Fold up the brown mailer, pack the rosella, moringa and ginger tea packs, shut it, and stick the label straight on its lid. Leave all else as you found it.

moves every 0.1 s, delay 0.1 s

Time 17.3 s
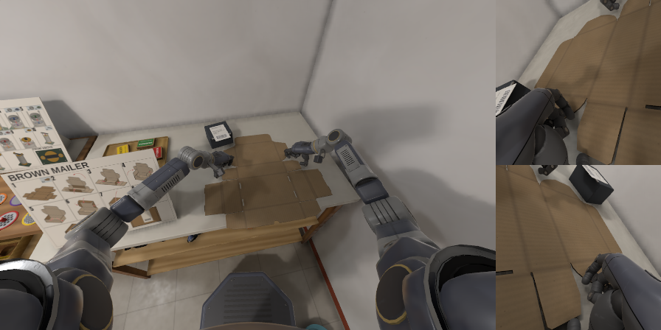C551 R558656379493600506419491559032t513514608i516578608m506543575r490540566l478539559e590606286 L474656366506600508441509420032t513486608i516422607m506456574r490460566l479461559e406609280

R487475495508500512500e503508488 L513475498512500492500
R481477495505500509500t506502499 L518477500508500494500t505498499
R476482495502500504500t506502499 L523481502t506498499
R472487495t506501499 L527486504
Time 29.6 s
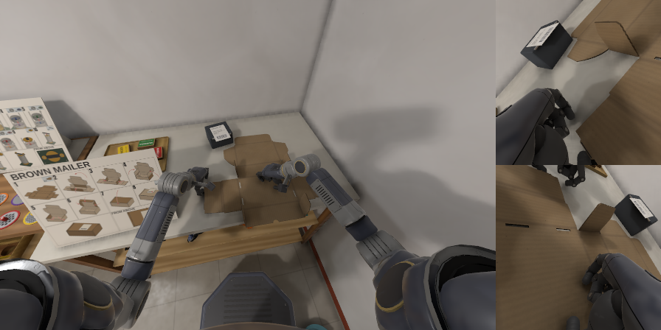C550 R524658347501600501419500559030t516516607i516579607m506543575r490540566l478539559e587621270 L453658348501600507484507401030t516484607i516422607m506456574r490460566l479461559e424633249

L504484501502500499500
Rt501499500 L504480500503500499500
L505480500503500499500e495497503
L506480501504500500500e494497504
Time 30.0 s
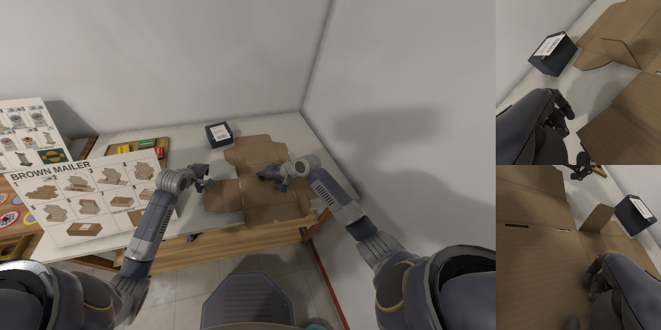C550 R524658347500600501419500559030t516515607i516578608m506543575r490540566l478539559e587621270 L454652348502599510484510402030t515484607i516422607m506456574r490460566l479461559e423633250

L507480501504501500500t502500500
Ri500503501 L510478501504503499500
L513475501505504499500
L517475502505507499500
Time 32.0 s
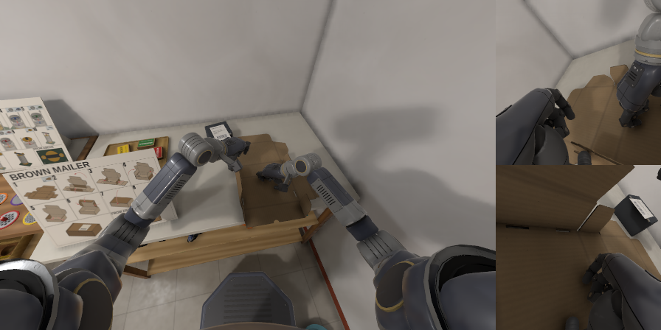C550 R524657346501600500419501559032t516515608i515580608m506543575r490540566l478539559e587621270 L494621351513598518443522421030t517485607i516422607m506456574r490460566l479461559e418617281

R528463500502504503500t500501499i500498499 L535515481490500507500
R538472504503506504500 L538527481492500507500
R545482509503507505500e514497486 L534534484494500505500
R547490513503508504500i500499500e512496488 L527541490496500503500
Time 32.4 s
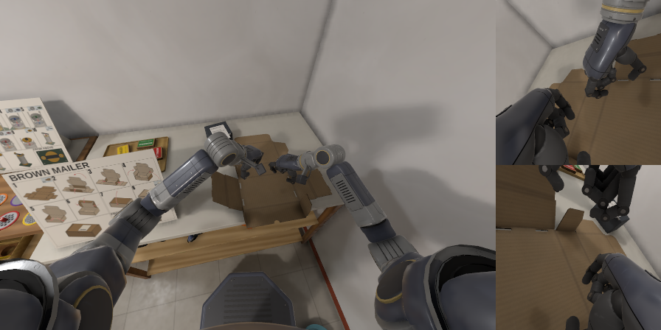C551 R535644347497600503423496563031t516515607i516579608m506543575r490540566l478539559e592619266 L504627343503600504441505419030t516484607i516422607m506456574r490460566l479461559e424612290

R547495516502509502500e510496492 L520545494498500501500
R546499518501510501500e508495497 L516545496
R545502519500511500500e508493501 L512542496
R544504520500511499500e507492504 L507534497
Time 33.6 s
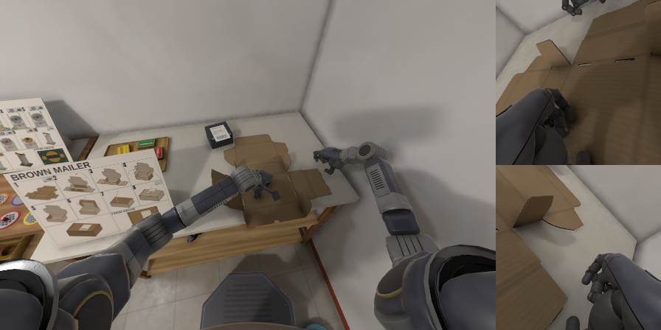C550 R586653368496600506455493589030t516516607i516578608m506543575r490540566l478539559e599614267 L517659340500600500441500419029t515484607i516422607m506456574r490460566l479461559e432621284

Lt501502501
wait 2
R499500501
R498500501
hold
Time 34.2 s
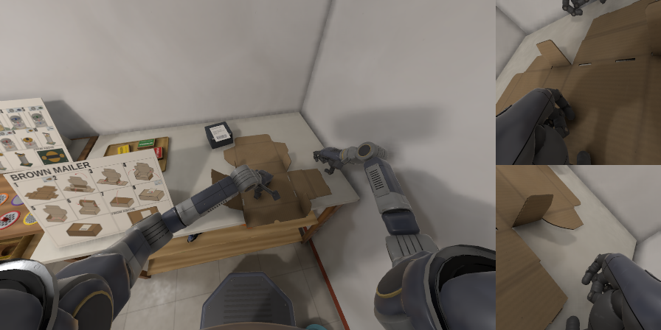C550 R586653368497600506455493589030t516516607i516578608m506543575r490540566l478539559e599614267 L517658340500600500441500419030t516484607i516422607m506456574r490460566l479461559e432621284

hold
Li499498501
Lt501502501
R500503500
R500509501
R499513501
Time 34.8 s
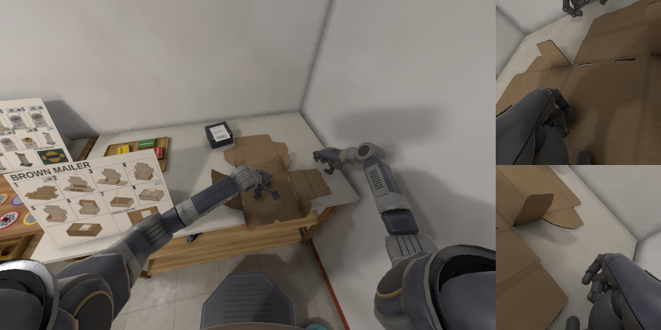C550 R586654369497600506455493589030t516516607i516578608m506543575r490540566l478539559e599614267 L517658340500600500441500419030t516484607i516422608m506456574r490460566l479461559e432621284

R499514500500499499500
R498511500
R494506499
R492503498
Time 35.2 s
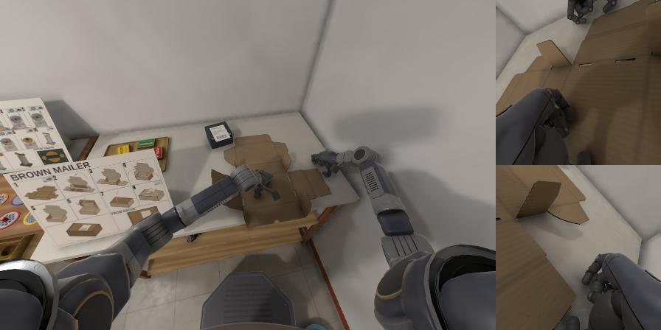C550 R585659369497600506454493589030t516516607i516578608m506543575r490540566l478539559e597615268 L517658340500600500441500419030t516484607i516422608m506456574r490460566l479461559e432621284

R492503498
R493500499 L499510499
R494496499t503499501
R494490499500500501500 Lt501502500i499498500
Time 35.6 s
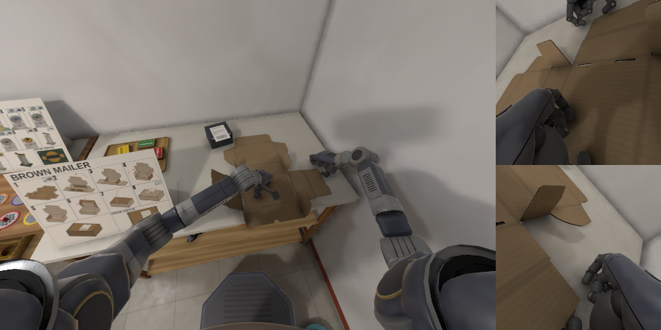C550 R583659368498600506454494589030t512516607i516578608m506543575r490540566l478539559e596616267 L517658340500600500441500419031t516485607i516422608m506456574r490460566l479461559e432621284

R493485499t506499500
R491483498
R488482498t508500500e505496501
R485482497t509500500
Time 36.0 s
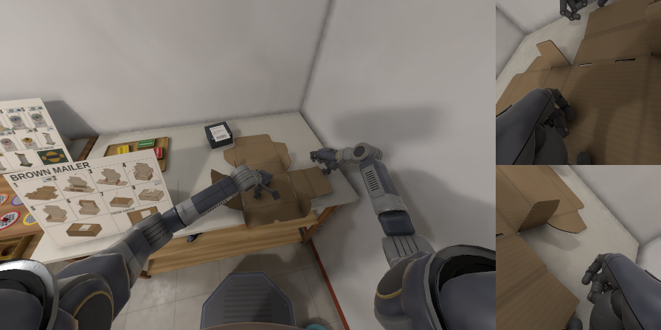C550 R582652368497600507454493588031t511515607i516578608m506543575r490540566l478539559e597615267 L517658340500600500441500419031t515485607i516421607m506456574r490460566l479461559e432621284

R482483497t510500500 Lt502502501
R488492498
R501507500t511500500
R511517502 Li500500501
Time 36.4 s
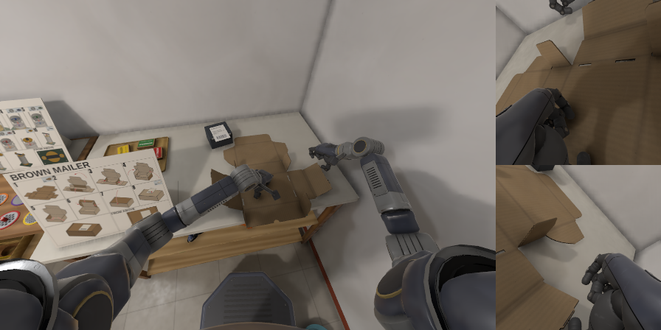C550 R579646368498600507454493588030t513516607i516578608m506543575r490540566l478539559e599613268 L517658341500600500441500419031t515485607i516421607m506456574r490460566l479461559e432621284

R514519502t509499499
R511519501
R506521500 Lt502501500
R502518500
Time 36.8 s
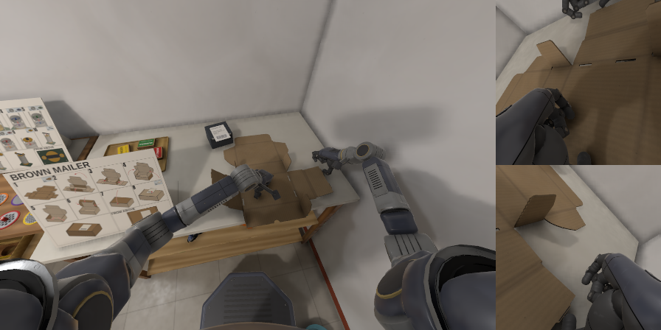C550 R585655369497600506454493588030t522516607i516578608m506543575r490540566l478539559e598614268 L517658340500600500441500419032t516485607i516421608m506456574r490460566l479461559e432620284

Rt498499500
Rt496499500 Li499501500
Rt493499500
R499501500t495500500
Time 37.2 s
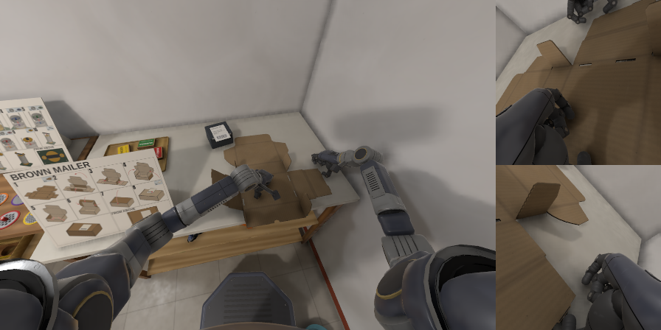C550 R586658369497600506454493589030t520515607i516578608m506543575r490540566l478539559e597615268 L517658340500600500441500419031t516485607i516421608m506456574r490460566l479461559e432620284

R501497500t497500500
R503490501
R504489501
R502494500
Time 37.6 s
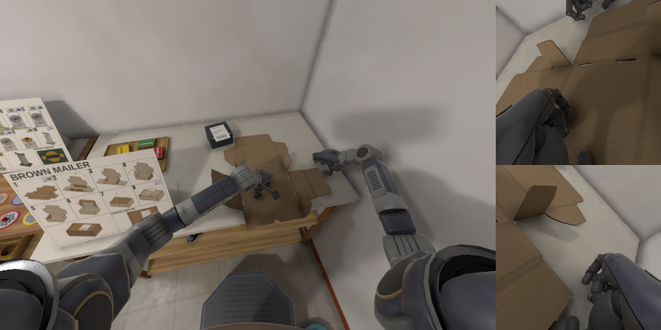C550 R587656369497600506454493589030t516515607i516578608m506543575r490540566l478539559e598615268 L517658340500600500441500419031t516485607i516421608m506456574r490460566l479461559e432620284

hold
Li500501500
hold
R499504500 Lt501501501i500502501
R498512501
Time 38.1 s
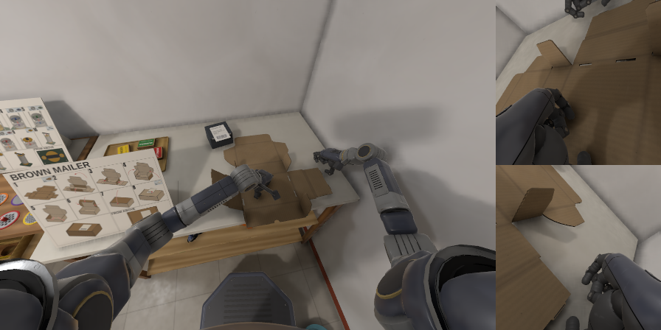C550 R587655369497600506454493589030t516515607i516578608m506543575r490540566l478539559e598614268 L517658340500600500441500419031t516485607i516421607m506456574r490460566l479461559e432620284

R496513500e499501500
R494506499 Li500501500
R493501498
R491501498
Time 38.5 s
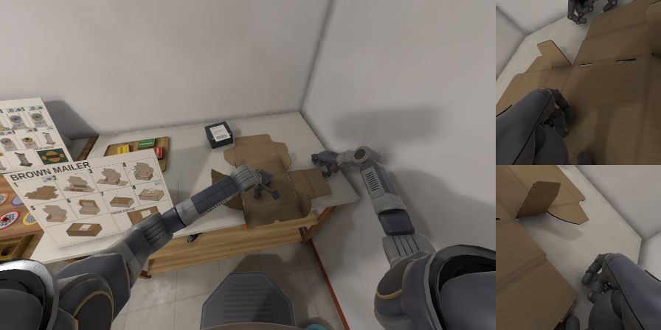C550 R585659369497600506454493589030t516515607i516578608m506543575r490540566l478539559e598615268 L517658341500600500441500419031t516485607i516422608m506456574r490460566l479461559e432621284

R492497499
R494489499 Lt501501500
R495481499502500501500
R495479499503500502500t503500500
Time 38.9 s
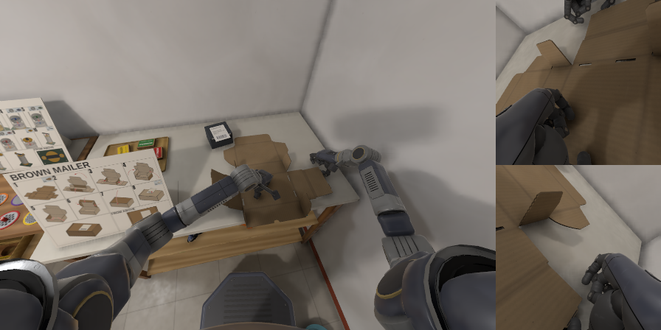C550 R583655368497600507454493588031t514515607i516578608m506543575r490540566l478539559e597615267 L517658340500600500441500419030t516485607i516422608m506456574r490460566l479461559e432621284

R494479499504500503500t504500500
R493480499504500502500 Li499500500
R491479498504499502500
R489476498504498503500
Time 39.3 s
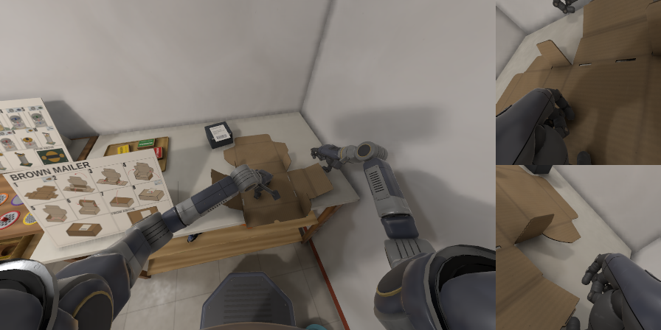C550 R581647368494599512454486588031t515515607i516578608m506543575r490540566l478539559e598615265 L517658340500600500441500419030t516485607i516422607m506456574r490460566l479461559e432621284

R485474497504495503500t503500500 Li499499500
R482474496504492503500e504496500
R478474495504490503500e505495502
R474474493504488503500t502501500
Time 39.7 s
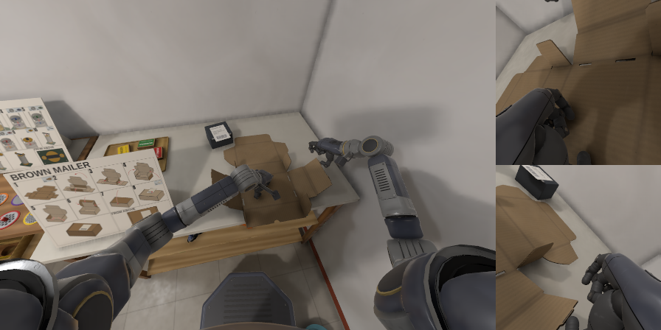C550 R574635367488598518447478582031t517515607i516578608m506543575r490540566l478539559e599615265 L517658340500600500441500419030t516484607i516422607m506456574r490460566l479461559e432621284

R470475493503487502500
R467478493501487501500t501500500 Lt501501501
R465482492500486501500
R463486491500486501500
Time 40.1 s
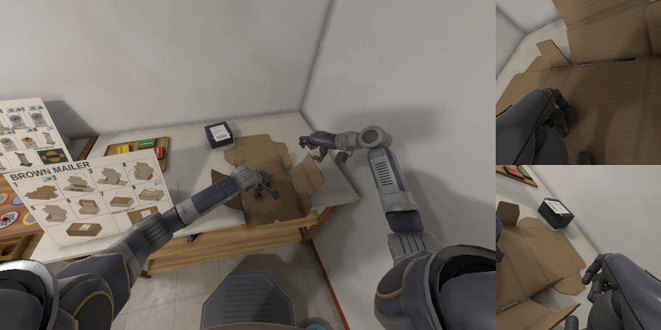C550 R560625364482597519432474569030t517516607i516578608m506543575r490540566l478539559e600612268 L517658340500600500441500419030t516484607i516422607m506456574r490460566l479461559e432620284

R462492491500488500500t500500499e497495511
R461499492500491500500e495498509 Li499499501
R461505493500495500500t499500500e492504506
R462512493e489509503
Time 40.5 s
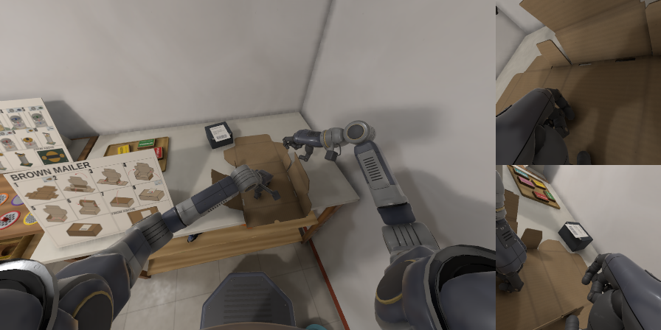C550 R544623360479597515422474557030t517516607i516578608m506543575r490540566l478539559e598611273 L517658340500600500441500419030t516484607i516422607m506456574r490460566l479461559e432621284

R481508497
R513497502
R531486507499499499500t500499500 Lt501502501
R528481509497496496500
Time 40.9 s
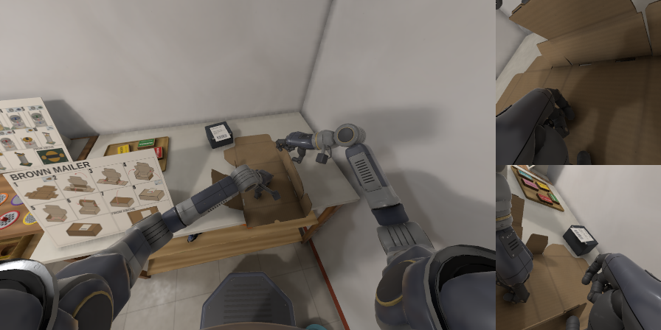C550 R541623360480597515421475557030t516516607i516578608m506543575r490540566l478539559e597612274 L517658340500600500441500419030t516484607i516422608m506456574r490460566l479461559e433621284

R516485511496492494500
R505496513496488494500 Lt501502501
R499504515497485494500
R497508515498484494500 Lt500502501
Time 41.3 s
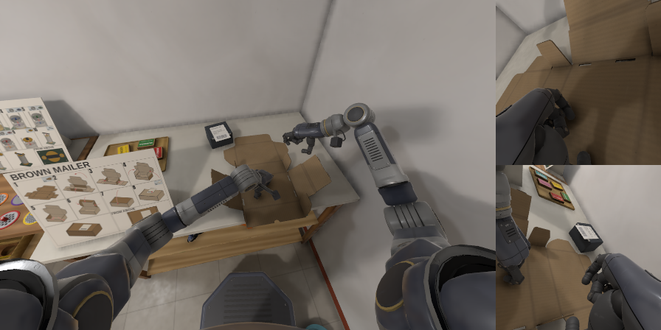C550 R547619365486599507412484545031t516515607i516578608m506543575r490540566l478539559e599602283 L517658340500600500441500419030t516484607i516422608m506456574r490460566l479461559e432621284

R497509515498485495500
R498509514498485495500
R498510514498484495500
R497511515497484495500
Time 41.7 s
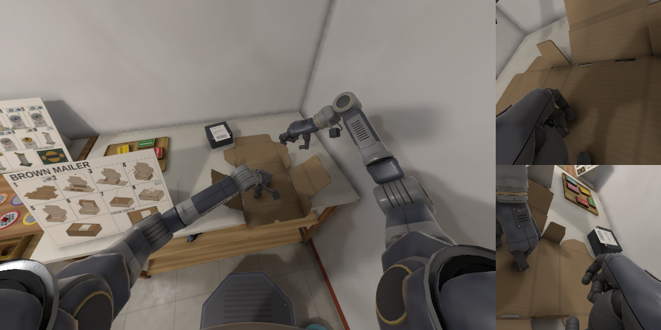C550 R547623371493600501403493523031t516515607i516578608m506543575r490540566l478539559e593594294 L517658340500600500441500419031t516485607i516422608m506456574r490460566l479461559e432621284

R497515514497486495500 Lt500501501
R498522512498488495500
R499527508499491497500
R500527503 Lt499501501
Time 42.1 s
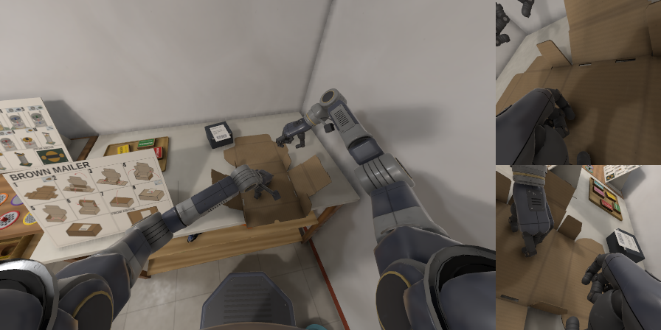C550 R546631376500600496400500503031t516515607i516578608m506543575r490540566l478539559e582585305 L517658340500600500441500419031t516485607i516422608m506456574r490460566l479461559e433621284

R500520500
Li500499500
R500502500
hold
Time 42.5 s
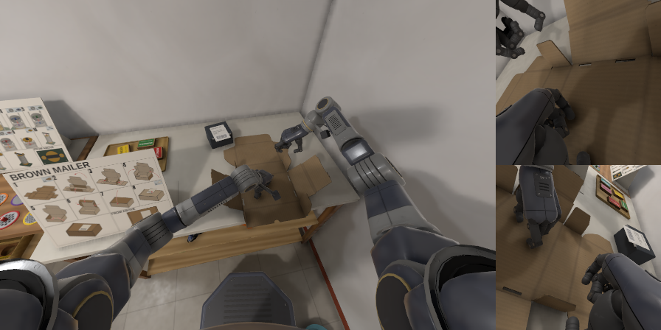C550 R546638376500600496400500501031t516515607i516578608m506543575r490540566l478539559e578586307 L517658340500600500441500419031t515484607i516421607m506456574r490460566l479461559e432621284

hold
R500507500t500505499i500495500
R500515500
R500518500i501495500
R500517500500500499500t501504500i501495500
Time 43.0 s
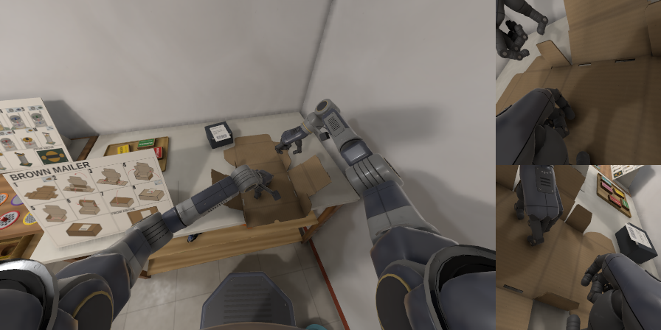C550 R546640377500600496400500501027t516517607i516576608m506543575r490540566l478539559e577587307 L517658340500600500441500419031t515484607i516421607m506456574r490460566l479461559e432621284

R500511499i501495500
Ri500495500 Lt499502501
R500500500t500502500i500495500 Li500500501
Rt500503500i500495500
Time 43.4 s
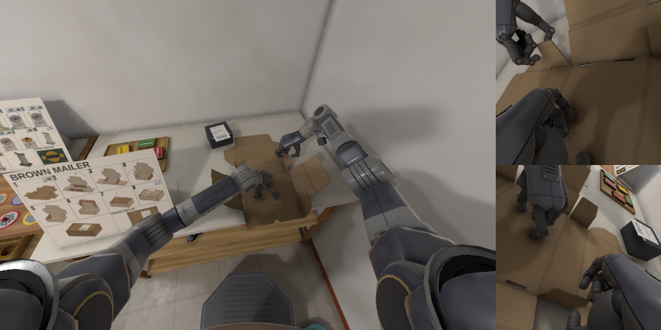C550 R546646376501600496400501501019t517522606i517569608m506543575r490540566l478539559e576588307 L517658340500600500441500419031t515484607i516421607m506456574r490460566l479461559e433621284

Rt500504500i500495500
Rt501504500i501495500
Rt501504500i501495500
Rt501504500i501495500
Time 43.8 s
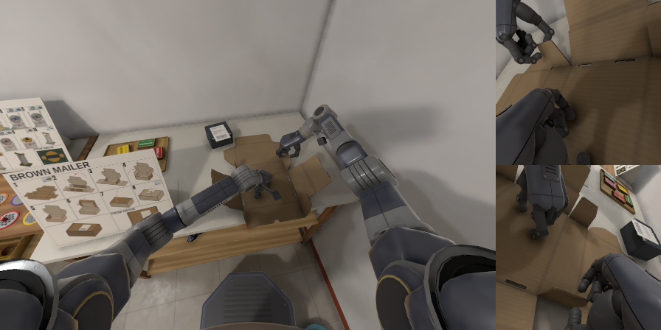C550 R546646376501600496400501501012t517526607i518563608m506543574r490540566l478539559e576588307 L517658340500600500441500419031t515485607i516422608m506456574r490460566l479461559e432621284

Rt500504500i500495500
Rt500504500i500495500
Rt500504500i501494500
Rt500504500i501494500
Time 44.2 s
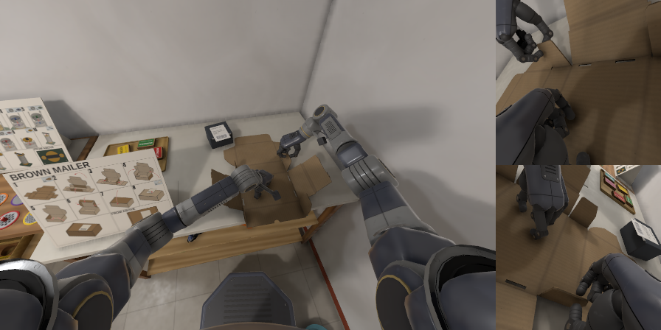C550 R546646377501600496400501501005t518531607i518558608m506543574r490540566l478539559e576588307 L517658340500600500441500419031t515485607i516422608m506456574r490460566l479461559e432621284

Rt500504500i501496499
R500500499501500500500t500504499i500498499e505499498
R500498496507500501500t500499499
R501496492512500501500t501507495i502490494m500500498r500500499l500500499 Lt500501501
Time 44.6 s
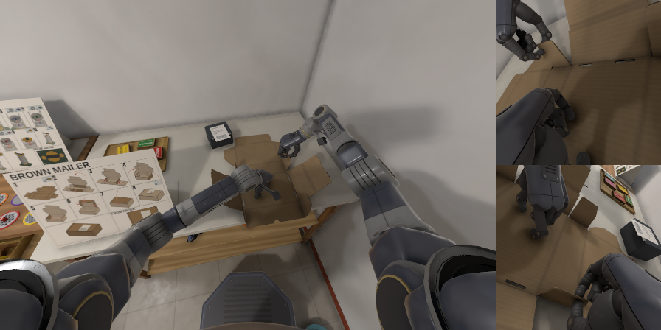C550 R546646376501600497400501501000t518536607i519552608m506543574r490540566l478539559e577588306 L517658340500600500441500419031t515485607i516422608m506456574r490460566l479461559e433621284

R501495490515500501500t502516489i504483487m500500497r500500497l501500497
R501494489516500502500t503523485i505479482m500500497
R501495488517500502500m500500497r500500497l501501497 Li500499500
R502495488517501502500i506478482m500500497r500500497
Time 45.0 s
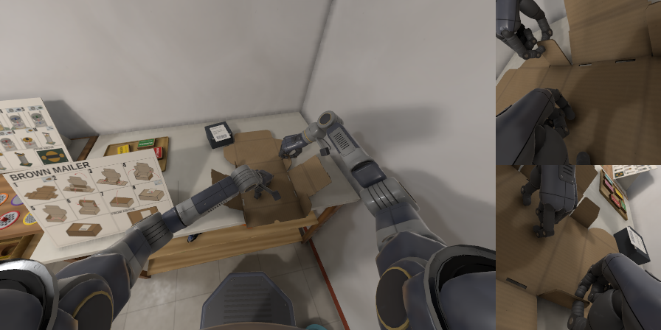C550 R546644373499598518400499501000t517537605i519551608m506543572r490540563l479539557e589599294 L517658340500600500441500419031t515485607i516422608m506456574r490460566l479461559e432621284

R502495488517501501500i506478481m500500497l500500498
R502496488517501501500t504521485i506478480m500500497r500500497l500500498e509521467
R501496488517501502500e506521466 Lt498501501i499500500
R500496488517501502500i506478479m500500497r500501497l500501498
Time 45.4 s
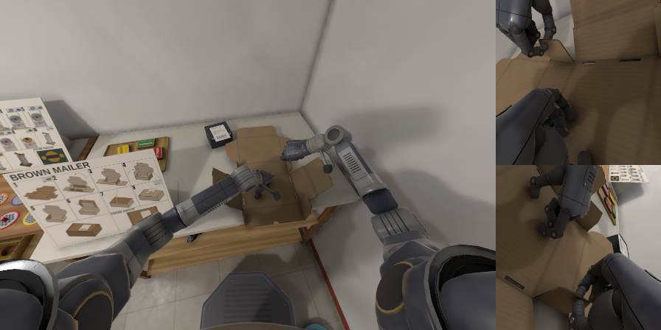C550 R547642369498590543400497501000t517538606i519551609m506543568r490540560l479540554e595610279 L517658340500600500441500419031t517484607i516421607m506456574r490460566l479461559e432621284

R500498487517501502500
R501499486517501501500m500500497l500501498 Lt497501501
R502502483516501501500m500501498r499501499
R502505480515502501500
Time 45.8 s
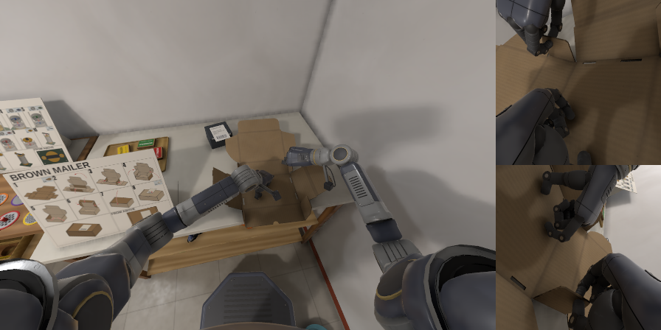C550 R547641365496576565400494501000t517538606i519551609m506544565r490541557l478541552e592621263 L517658340500600500441500419031t516484607i516421607m506456574r490460566l479461559e432621284

R502509479511502500500
R503512480505502499500m500501499r500501499 Lt497502502
R503516482501503498500 Lt497502502i500501501
R503520483499503497500
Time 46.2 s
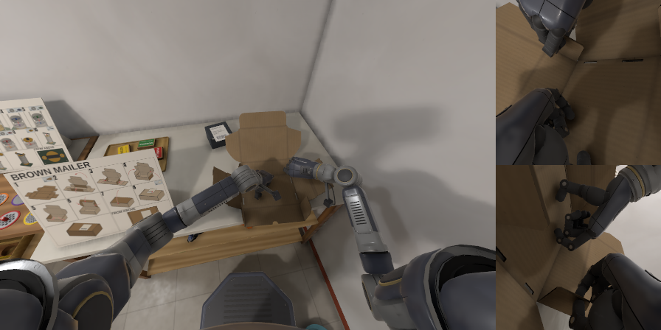C550 R548642358498563578400493503000t516538606i519551609m506545563r490542557l478541551e582630247 L518658340500600500441500419030t516484607i516421607m506456574r490460566l479461559e433621284

R503523485498502497500
R503523489498502498500e478507486
R503518494 Lt498503502
Lt499504502
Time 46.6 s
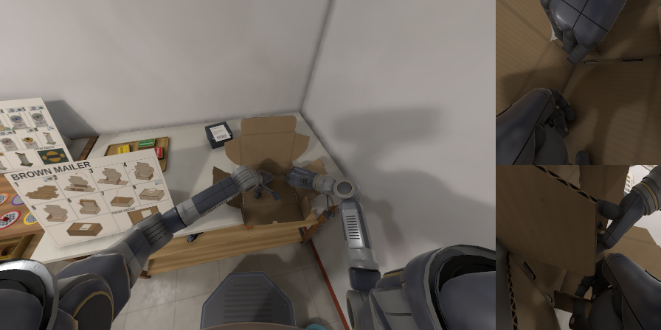C550 R549648351502562578400496506000t516537606i519551608m506545563r490542556l478541551e571634240 L517658341501600500441501419029t514483607i516422608m506456574r490460566l479461559e433621285

R501502506
R499492513498498500500 Lt500505502
R498488518497497501500 Lt500506502
R498487522496497502500 Li499499500
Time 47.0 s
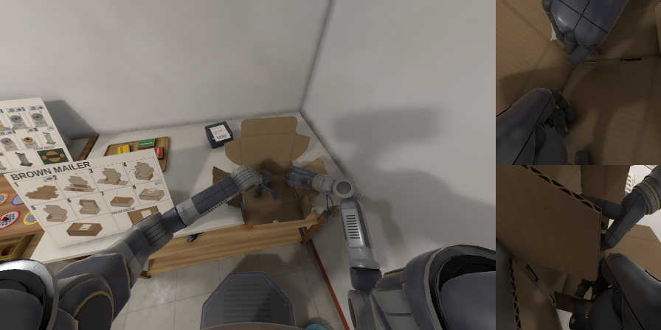C550 R549647353501563577400496505000t516537606i519551608m506545563r490542556l478541551e575633241 L517658341501600501441501419028t513482607i516422608m506456574r490460566l479461559e433621284

R497488524494498502500 Lt500506502
R496490524493498501500
R497492517495498500500 Lt501506502
R498495507 Lt501506502i499499500
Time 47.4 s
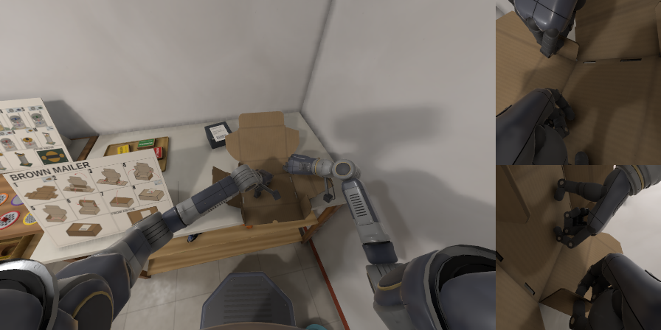C550 R547642361497569573400493502000t516537606i519551608m506545563r490542556l478541551e588625256 L517658341500600500441500419029t513483607i516422608m506456574r490460566l479461559e432620284

Lt502506502
hold
Rt505520487i505480482r500501500
Rt502510495i502490493
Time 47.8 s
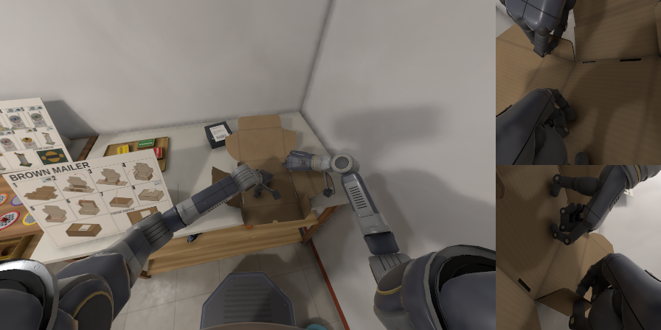C550 R547641364496571570400493501000t516537606i519550608m506545563r490542556l478541551e590624258 L517658340500600500441500419030t512484607i516421607m506456574r490460566l479461559e432620284

Rt500500499i500501500r500499500 Lt503506501
Rt500498499i500502500r500499500 L497510497i500501500
Rt499497499i499503500 Lt503506501
Rt499496500i499504501 Lt503506501
